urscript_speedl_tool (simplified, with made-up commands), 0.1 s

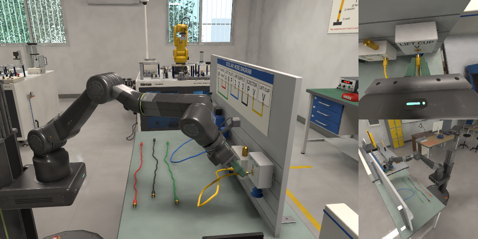R 190 392 697, 65 75 8, 12 1 -99, 12. Base. Camera 570, 0 31 95, 100 0 0

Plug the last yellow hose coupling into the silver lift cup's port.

speedl(in_tool([0.022, 0.000, 0.019, -0.02, -0.04, -0.02]), a=5)
rq_move(254)
set_base([0.000, 0.000, 0.00])
